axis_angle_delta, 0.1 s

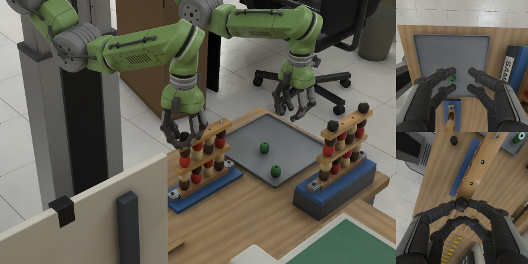R 480 -74 189, 0 0 -100, 88 47 0, 18, tips 17 -17 146, 18 17 146, -18 6 146, -18 -4 146. L 509 292 131, 0 0 -100, 100 1 0, 22, tips 19 19 147, 18 -19 146, -18 -19 147, -18 19 146. Base. Camera 1361 -854 1019, -60 57 -57, 67 74 3

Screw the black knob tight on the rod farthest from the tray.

right position: -0.4 -0.2 0.0; rotation: 0.00 0.00 -1.00 15.0; gripper: 0.4; thumb: 0.2 2.5 -1.3; index: 0.0 -3.6 -2.0; middle: 0.0 -3.2 -2.2; ring: 0.0 3.3 -2.3
left position: 0.0 0.0 0.0; gripper: 2.1; thumb: 0.0 -0.1 0.0; index: 0.0 0.1 0.0; middle: 0.0 0.0 0.0; ring: 0.0 -0.1 0.0
base: 0.0 0.0 0.0
